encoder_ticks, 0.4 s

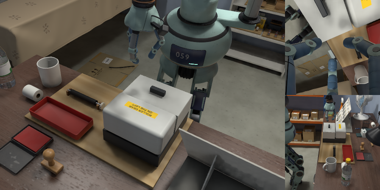R joints 16 11 118 3 43 50, 381 -108 253, 0 0 -100, 37 -93 0, 44, tips 0 -30 146, 26 15 147, -26 15 147. Torso joints 273. Base. Camera 997 74 648, -73 -20 -65, -30 95 5
2225,2175,3390,2083,2540,2621,44,0,-30,146,26,15,147,-26,15,147,273,0,0,2048

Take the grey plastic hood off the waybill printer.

2156,2207,3347,2073,2548,2958,44,0,-30,147,26,15,147,-26,15,147,273,0,0,2048
